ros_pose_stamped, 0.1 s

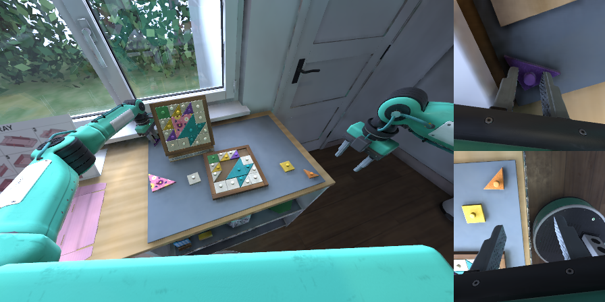R 432 -431 993, -1 0 -100, -92 -40 1, 60. L 772 386 793, -2 -12 -99, -98 21 0, 28. Base. Head -2 49. Camera 133 -4 1402, 66 -2 -75, -4 -100 0
right_pose: {position: {x: 0.4322, y: -0.4309, z: 0.9932}, orientation: {x: 0.836, y: -0.548, z: -0.002, w: 0.002}}
right_gripper: {position: 0.0602}
left_pose: {position: {x: 0.7719, y: 0.3864, z: 0.7930}, orientation: {x: 0.628, y: -0.776, z: 0.038, w: 0.047}}
left_gripper: {position: 0.0275}
base: {forward: 0.0000, left: 0.0000, turn_left: 0.000}
head: {pan: -0.038, tilt: 0.849}

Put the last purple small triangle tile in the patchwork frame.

right_pose: {position: {x: 0.4324, y: -0.4308, z: 0.9931}, orientation: {x: 0.836, y: -0.548, z: -0.001, w: 0.003}}
left_pose: {position: {x: 0.7723, y: 0.3871, z: 0.7940}, orientation: {x: 0.628, y: -0.775, z: 0.041, w: 0.050}}
left_gripper: {position: 0.0085}
head: {pan: -0.040, tilt: 0.849}
